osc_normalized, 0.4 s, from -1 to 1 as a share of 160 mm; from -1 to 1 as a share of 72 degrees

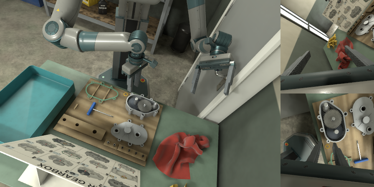R 521 0 104, 6 7 -100, 74 -68 0, 40. L 643 289 268, 88 -32 -36, -48 -55 -68, 128. Base. Camera 1041 -103 757, -58 17 -79, 4 98 18

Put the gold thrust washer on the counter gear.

[-0.048, -0.074, -0.245, -0.021, 0.017, -0.016, 0.37, 0.000, 0.000, 0.000, 0.000, 0.000, 0.000, -1.00, 0.000, 0.000, 0.000]
